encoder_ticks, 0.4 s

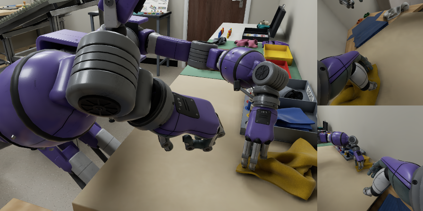R joints 119 82 -57 77 124 -91 -19, 465 -418 203, -14 40 -90, 86 50 9, 40, tips 15 19 125, 24 74 125, 6 74 125, -10 40 66. L joints 120 -9 -80 40 106 -68 -50, 588 -180 25, 0 0 -100, 4 100 0, 40, tips 15 -19 125, 24 -74 125, 6 -74 126, -10 -40 66. Torso joints 301. Base. Camera 544 -778 455, -30 84 -45, 94 33 0
3408,2981,1396,2921,3462,1016,1832,40,15,19,125,24,74,125,6,74,125,-10,40,66,3411,1950,1143,2498,3254,1277,1483,40,15,-19,125,24,-74,125,6,-74,126,-10,-40,66,301,0,0,2048

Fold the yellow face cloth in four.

3408,2981,1396,2921,3462,1016,1832,41,15,19,125,24,74,126,6,75,125,-10,40,66,3403,1949,1143,2496,3250,1282,1479,40,15,-19,125,25,-74,126,6,-74,126,-10,-40,65,301,0,0,2048
